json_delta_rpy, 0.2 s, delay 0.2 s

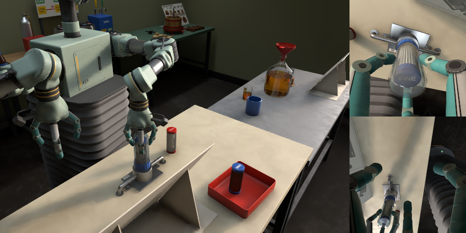R 315 -378 241, 0 0 -100, -77 64 0, 99, tips 0 -58 147, 50 29 146, -50 29 147. L 455 -157 148, 0 0 -100, 58 -81 0, 48, tips 0 32 146, 27 -16 146, -28 -17 146. Base. Camera 935 -820 724, -41 77 -49, 88 48 2

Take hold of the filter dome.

{"left": {"position": {"x": 0.1, "y": 0.5, "z": -0.4}, "rotation": {"roll": 0.1, "pitch": 0.0, "yaw": -25.5}, "grip": 0.23}}
